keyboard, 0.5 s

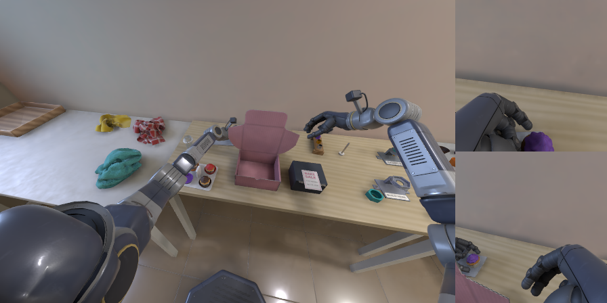R 320 364 476, -56 82 10, 18 0 98, 26, tips 15 26 124, 23 67 125, 6 67 125, -10 40 66, -21 39 59. L 102 550 667, 78 63 0, 0 0 -100, 39, tips 15 -10 124, 15 -84 125, 6 -44 74, -10 -41 66, -21 -39 59. Base. Camera 579, 0 70 71, 100 0 0

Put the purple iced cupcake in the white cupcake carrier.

L> d1 r2
